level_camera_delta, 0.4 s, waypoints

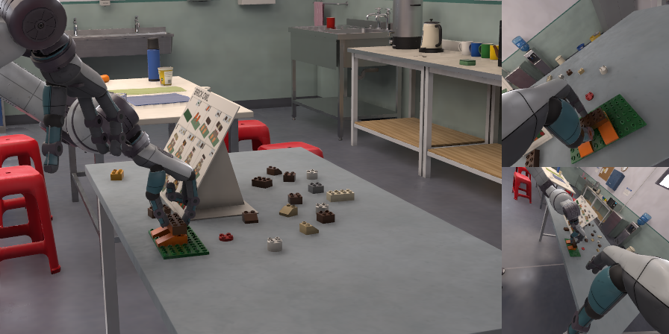R -272 260 1271, 1 100 0, 43 0 90, 119, tips 21 -14 152, 30 130 154, 6 130 155. L -175 501 1726, 1 100 1, -96 1 -28, 12, tips 22 -36 153, 23 -82 154, 9 -56 79. Base. Camera 554, 0 22 98, 100 2 0

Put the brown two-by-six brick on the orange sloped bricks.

R500500500t500500500i500500500m500500500 L502503500500500500488t503472490i505528490m500500501 B500500500
